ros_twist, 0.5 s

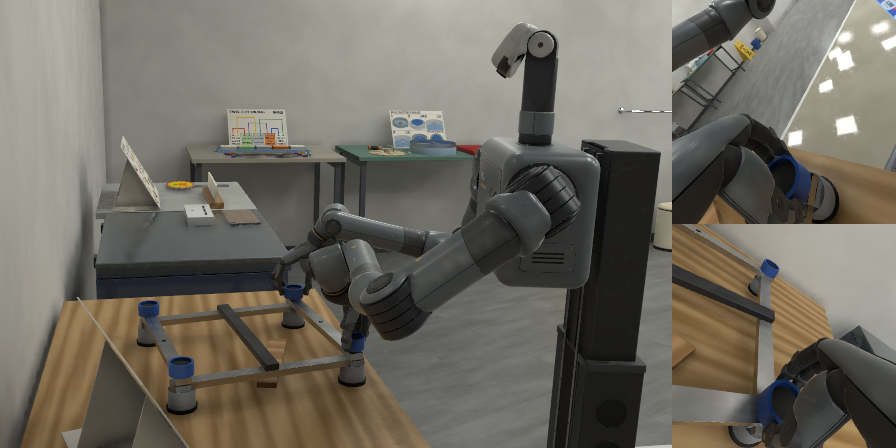R 532 -484 100, 0 0 -100, 100 -5 0, 45, tips 17 16 123, 26 78 125, 6 78 125, -15 72 121. L 376 -138 98, 0 0 -100, 41 91 0, 44, tips 17 -16 124, 26 -77 125, 6 -77 125, -15 -70 121. Base. Camera 403 1437 712, 1 -98 -22, -100 -2 3

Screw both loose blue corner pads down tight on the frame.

right_twist: {linear: {x: 0.000, y: -0.001, z: -0.001}, angular: {x: 0.00, y: 0.00, z: -1.96}}
right_gripper: {position: 0.030}
right_thumb: {thumb_x: 0.001, thumb_y: -0.005, thumb_z: 0.001}
right_index: {index_x: 0.000, index_y: 0.000, index_z: 0.000}
right_middle: {middle_x: 0.000, middle_y: 0.000, middle_z: 0.000}
right_ring: {ring_x: 0.000, ring_y: 0.000, ring_z: 0.000}
left_twist: {linear: {x: 0.000, y: -0.001, z: -0.001}, angular: {x: 0.00, y: -0.01, z: -1.83}}
left_gripper: {position: 0.030}
left_thumb: {thumb_x: -0.002, thumb_y: 0.000, thumb_z: 0.001}
left_index: {index_x: 0.000, index_y: 0.000, index_z: 0.001}
left_middle: {middle_x: 0.000, middle_y: 0.000, middle_z: 0.000}
left_ring: {ring_x: 0.000, ring_y: 0.000, ring_z: 0.000}
cmd_vel: {linear: {x: 0.000, y: 0.000}, angular: {z: 0.000}}
